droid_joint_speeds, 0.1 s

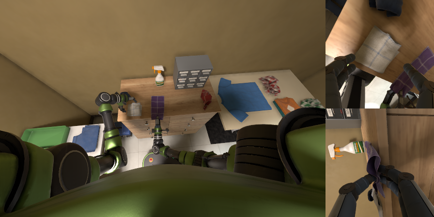R joints -63 -5 61 -122 -83 -49, 435 12 170, 95 -3 -31, -31 1 -95, 0, tips 0 -9 146, 12 2 147, -12 2 147. L joints 15 3 103 49 -87 113, 529 226 255, 11 -18 -98, 52 -82 22, 98, tips 0 58 145, 12 -57 146, -12 -57 147. Torso joints 728. Base. Camera 96 -3 1015, 45 -4 -89, -8 -100 0

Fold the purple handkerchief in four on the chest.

[0.16, -0.23, 0.89, 0.60, 0.68, -0.74, 1.00, 0.000, 0.000, 0.000, 0.000, 0.000, 0.000, 0.000, 0.000, 0.000, 0.00, 0.00, -0.01, 0.00, 0.00, -0.01, 0.23, 0.000, 0.000, 0.000, 0.000, 0.000, 0.000, 0.000, 0.000, 0.000, 0.000, 0.000, 0.000, 0.00]
